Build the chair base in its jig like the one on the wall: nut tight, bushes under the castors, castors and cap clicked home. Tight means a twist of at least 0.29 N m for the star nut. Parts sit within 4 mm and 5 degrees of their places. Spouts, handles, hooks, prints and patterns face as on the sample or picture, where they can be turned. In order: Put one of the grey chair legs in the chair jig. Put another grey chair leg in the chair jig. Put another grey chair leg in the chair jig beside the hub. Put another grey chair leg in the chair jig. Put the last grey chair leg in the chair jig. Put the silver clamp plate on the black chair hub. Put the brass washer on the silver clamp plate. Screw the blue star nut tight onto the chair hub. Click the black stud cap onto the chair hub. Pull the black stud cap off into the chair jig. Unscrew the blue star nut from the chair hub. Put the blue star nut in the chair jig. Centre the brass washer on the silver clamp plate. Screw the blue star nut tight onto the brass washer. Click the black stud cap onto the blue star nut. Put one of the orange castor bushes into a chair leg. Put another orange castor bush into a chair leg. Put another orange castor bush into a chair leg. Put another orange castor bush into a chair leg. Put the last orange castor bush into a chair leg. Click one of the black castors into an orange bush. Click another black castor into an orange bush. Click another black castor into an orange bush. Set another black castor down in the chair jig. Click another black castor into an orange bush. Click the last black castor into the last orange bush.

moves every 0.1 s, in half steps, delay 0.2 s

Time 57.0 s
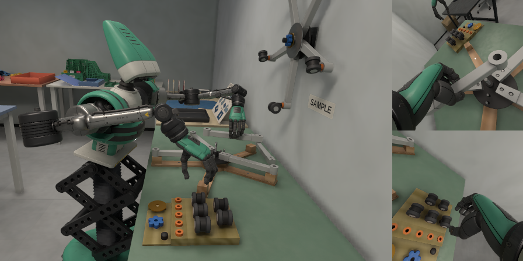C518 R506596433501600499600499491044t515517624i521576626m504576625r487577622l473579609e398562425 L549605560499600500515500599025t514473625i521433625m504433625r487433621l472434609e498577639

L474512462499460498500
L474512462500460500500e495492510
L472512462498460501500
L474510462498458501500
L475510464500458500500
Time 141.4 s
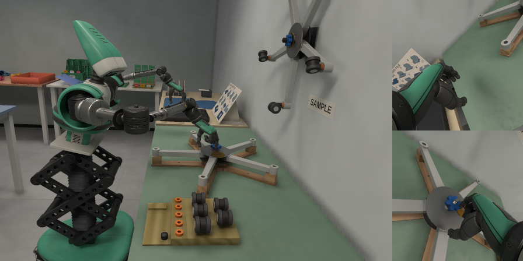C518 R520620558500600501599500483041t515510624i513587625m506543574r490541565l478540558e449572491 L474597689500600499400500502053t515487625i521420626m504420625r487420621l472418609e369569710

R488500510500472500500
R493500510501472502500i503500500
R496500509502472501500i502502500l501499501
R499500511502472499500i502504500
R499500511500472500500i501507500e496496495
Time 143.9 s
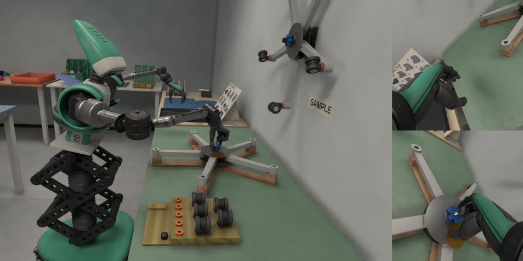C518 R531620560499600501556499583041t514510624i514588625m506543574r490541566l479539560e450577493 L474597689500600499400500502053t515487625i521420626m504420625r487420621l472418609e369569710

Ri500499500
hold
hold
hold
R500500500500498500500t500504500i500496500
R500498500500496500500
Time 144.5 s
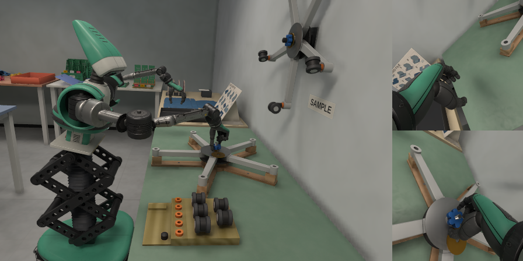C518 R532620562499600501556500583038t515510624i515583626m506543574r490541566l479539560e451577495 L474597689500600499400500502053t515487625i521420626m504420625r487420621l472418609e369569710

R500498500500496500500t500504500i500496500
R500500500500496500500t500504500i500495500
Ri500495500
Rt501504500i500494500
R498498501t501504500i500494500
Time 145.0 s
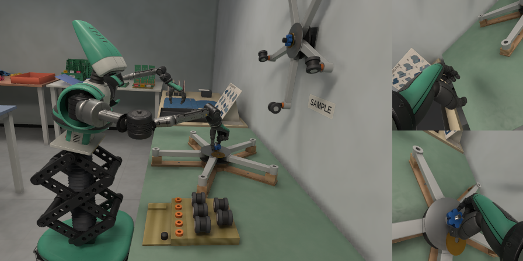C518 R532620562499600501554499584030t514515624i515577626m506543574r490541566l479539560e451578496 L474597689500600499400500502053t515487625i521420626m504420625r487420621l472418609e369569710

R498498501500504500500t500504500i500499500
R499498498500522500500t500504500
R499498498500542500500t500503500i500494499
R499498498500564500500t501508499i501487498m500500498r500500498l500501498e491476478
R500500500500576500500t504511498i501484497m500500497r500500497l501500497
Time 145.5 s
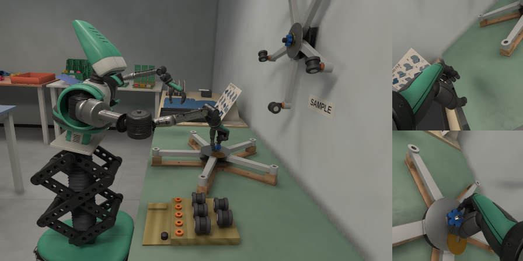C518 R532620562499600501561500579025t514519625i515575626m506543574r490541566l479539560e451577495 L474597689500600499400500502053t515487625i521420626m504420625r487420621l472418609e369569710

R501500498500582500500t509514497i501483496m500500497l501500497
R501500496500584500500t514518497i500482495m500500497r500500497l501500497
R500500494500580500500t517521497i499480495m500500497r500500497
R500498494498574501500t512521497i499478494m500500497l500500498
R502498491498566501500t514523496i499476493m500500497r500500497l500500498e513484532
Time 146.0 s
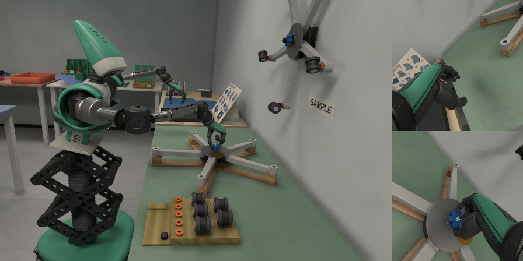C518 R532620563500600502594500533024t504518623i519572626m506543571r490541562l480539556e450572493 L474597689500600499400500502053t515487625i521420626m504420625r487420621l472418609e369569710

R502498491498560501500m500500497l500500498
R500498487498552501500t520522497i498476492m500500497r500501497l500501498
R498498486497544503500m500500497l500501498
R498498486497530503500
Rm500501498r499501499l500501499
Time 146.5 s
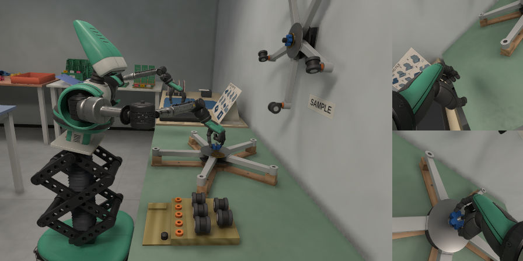C518 R532620564501600503598499482018t492523620i522569626m506544565r491541558l479540553e453570500 L474598690500600499400500502053t515487625i521420626m504420625r487420621l472418609e369569710

hold
Rt524521499i496477493m500501499r499501499l500501499
Rt523521498
Rt524514501i496483495m500500502r500500501l500500501
Rt522502503i494497498m500499506r500499504l501499503
Rt521493504i493508499m500497509r500500506l501498507
Rt520493504i492509500m500499508r500499504
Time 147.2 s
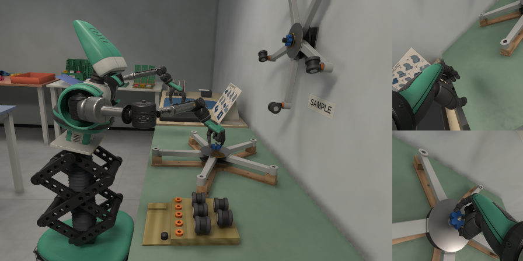C518 R532620565501600502597500476019t490523620i522569626m506545563r490542556l478541551e454570502 L474598690500600499400500502053t515487625i521420626m504420625r487420621l472418609e369569710

R500500479t513494501i493508499m500501506r500500502
Rt506496500i496503499m500501503r500500502l500500502
Rt503499500i499500500r500500502l500500502
Rt499500500i501499500r500500502
Ri501498500r500500502
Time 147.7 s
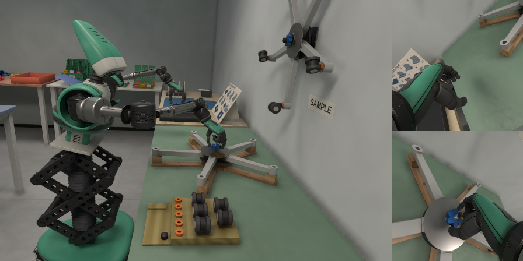C518 R532620561500600502596500473033t516514624i514581625m506544574r490541563l479539558e453570502 L474597689500600500400500502053t515487625i521420626m504420625r487420621l472418609e370569710

R500496500
R499484498t499500500r500499501
R497468490500502500500r500499501
R487458462500508500500
R475458430500514500500e475478445
